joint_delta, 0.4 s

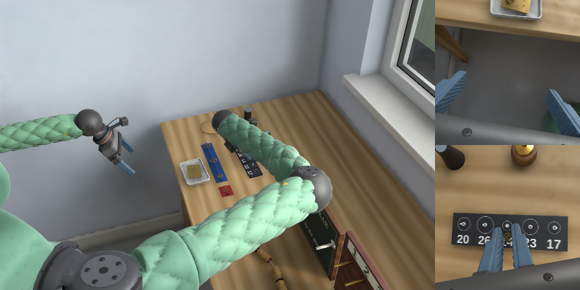R joints 79 37 -96 82 56 -77 -86, 956 -271 750, 33 -29 -90, -66 -75 0, 13. L joints 64 47 -73 113 -107 63 -1, 747 92 822, 22 -45 -86, -90 -44 1, 110. Torso joints 604. Camera -273 -589 1872, 72 25 -65, 30 -95 -4

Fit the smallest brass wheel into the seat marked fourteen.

R499498500494500502496487
